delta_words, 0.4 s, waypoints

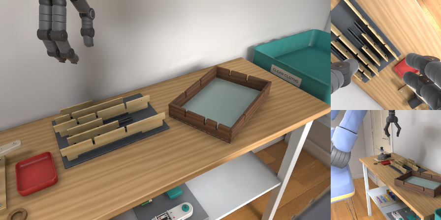R -212 228 545, -1 100 -3, -27 -3 -96, 67, tips 0 -52 177, 15 38 178, -15 38 178. Base. Camera 1425, -2 61 79, 100 4 0

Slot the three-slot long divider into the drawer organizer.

R left 10 down 48 away 102 ccw 16 close 36t500519500i500480500m500480500 B500500501
